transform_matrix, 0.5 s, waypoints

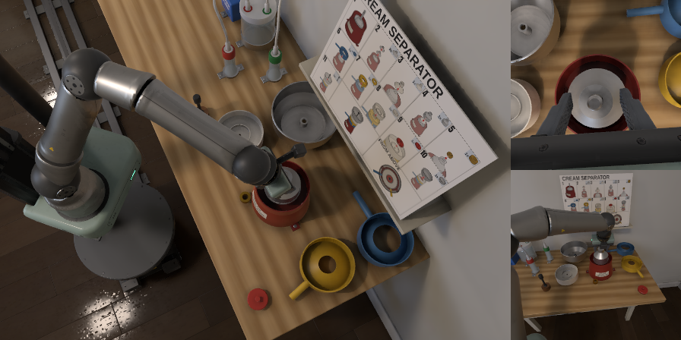R 603 165 970, 27 29 -92, 72 -69 0, 58. Base. Camera 647 -172 1934, -11 33 -94, 95 31 -1
matrix: 0.633 0.725 0.272 0.603 0.663 -0.689 0.292 0.165 0.399 -0.004 -0.917 0.970; gripper: 0.058
base: 0.000 0.000 0.000

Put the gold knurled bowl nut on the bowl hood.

matrix: 0.428 0.860 0.277 0.584 0.823 -0.498 0.274 0.149 0.374 0.110 -0.921 1.004
